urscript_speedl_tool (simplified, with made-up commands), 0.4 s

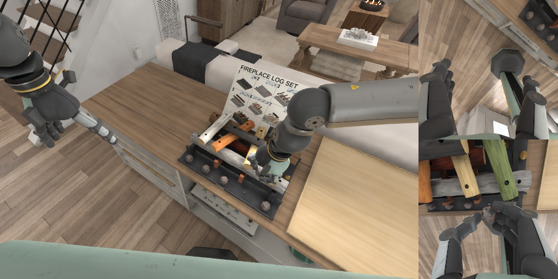R 173 538 280, -3 99 16, 81 12 -57, 27, tips 0 -21 145, 23 16 145, 0 23 147, -23 14 145. L -315 353 275, 0 100 0, 100 0 -8, 126, tips 0 76 145, 23 -74 147, 0 -74 147, -23 -74 147. Base. Camera 734, 0 80 60, 100 0 0

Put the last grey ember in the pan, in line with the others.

right: speedl(in_tool([-0.066, -0.033, 0.091, 0.02, -0.03, -0.20]), a=5)
right: rq_move(231)
right: set_thumb([0.000, 0.000, 0.000])
right: set_index([0.000, 0.000, 0.000])
right: set_middle([0.000, 0.000, 0.000])
right: set_ring([0.000, 0.000, 0.000])
left: speedl(in_tool([0.000, -0.001, 0.000, 0.00, 0.00, 0.00]), a=5)
left: rq_move(0)
left: set_thumb([0.000, 0.000, 0.000])
left: set_index([0.000, 0.000, 0.000])
left: set_middle([0.000, 0.000, 0.000])
left: set_ring([0.000, 0.000, 0.000])
set_base([0.000, 0.000, 0.000])
